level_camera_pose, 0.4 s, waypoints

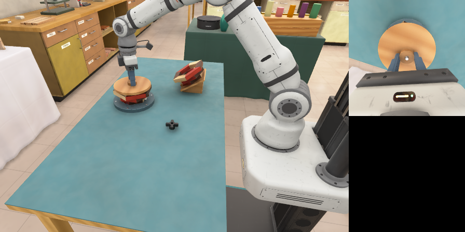R -183 408 814, 0 100 0, 34 0 -94, 38. Base. Camera 513, 0 59 81, 100 0 0
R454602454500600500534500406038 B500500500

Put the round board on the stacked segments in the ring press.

R454603454500600500534500406000
